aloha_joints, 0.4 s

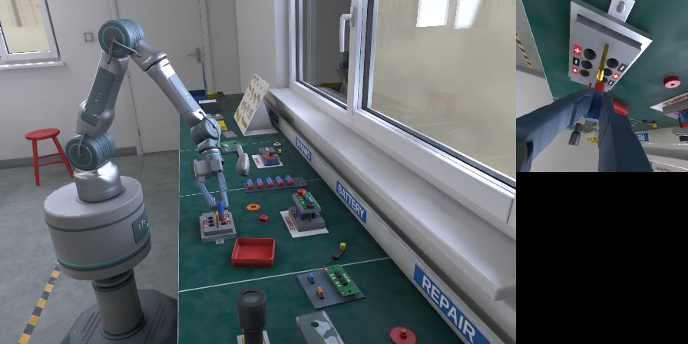R joints 8 22 125 -76 36 129, 513 -208 85, 24 -60 -76, 94 33 3, 16. Torso joints 64. Base. Camera 695 -1233 629, -6 92 -39, 100 5 -5
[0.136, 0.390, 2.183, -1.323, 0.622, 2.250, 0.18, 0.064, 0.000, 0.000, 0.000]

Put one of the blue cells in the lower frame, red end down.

[0.137, 0.403, 2.171, -1.305, 0.620, 2.242, 0.09, 0.064, 0.000, 0.000, 0.000]
